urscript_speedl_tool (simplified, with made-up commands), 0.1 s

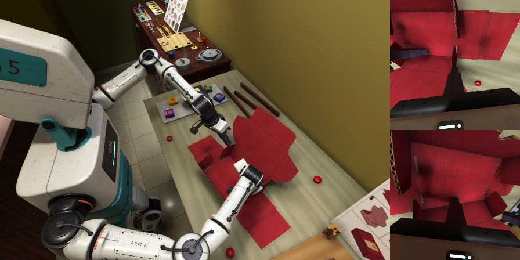R 126 857 480, 4 87 48, -45 -41 79, 0. L 68 775 617, 38 92 2, -60 23 77, 0. Base. Camera 874, -8 74 67, 99 11 0

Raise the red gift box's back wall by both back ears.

right: speedl(in_tool([0.000, 0.000, 0.000, 0.00, 0.00, 0.00]), a=5)
right: rq_move(255)
left: speedl(in_tool([0.072, 0.016, 0.001, 0.00, 0.00, 0.00]), a=5)
left: rq_move(255)
set_base([0.000, 0.000, 0.00])
